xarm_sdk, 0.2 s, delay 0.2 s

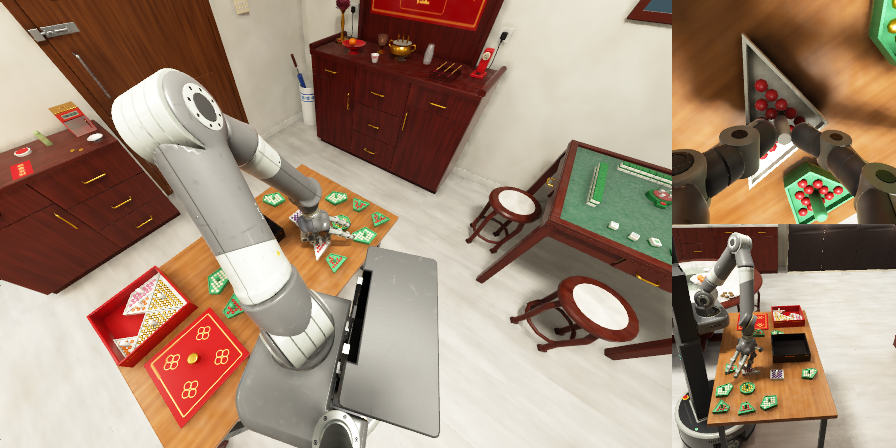R 142 -374 50, -10 -5 -99, -89 -44 12, 10, tips 0 -18 176, 30 125 157, 0 16 178, -30 125 157. Base. Head -76 53. Camera -42 85 812, 15 -58 -80, -97 -25 0
arm.set_servo_cartesian([141.7, -374.2, 50.2, 173.4, 0.0, -63.5])
arm.set_gripper_position(56)
arm.move_thumb(0.0, -17.7, 176.1)
arm.move_index(30.3, 124.7, 156.8)
arm.move_middle(0.0, 15.6, 178.5)
arm.move_ring(-30.3, 124.6, 156.9)
base.move(0.0, 0.0, 0.0)
head.move(-75.7, 53.2)

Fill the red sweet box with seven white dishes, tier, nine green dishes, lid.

arm.set_servo_cartesian([142.2, -374.2, 57.6, 173.4, 0.0, -63.5])
arm.set_gripper_position(0)
arm.move_thumb(0.0, -5.6, 171.1)
arm.move_index(30.3, 116.1, 163.9)
arm.move_middle(0.0, -2.4, 170.3)
arm.move_ring(-30.3, 116.1, 163.8)
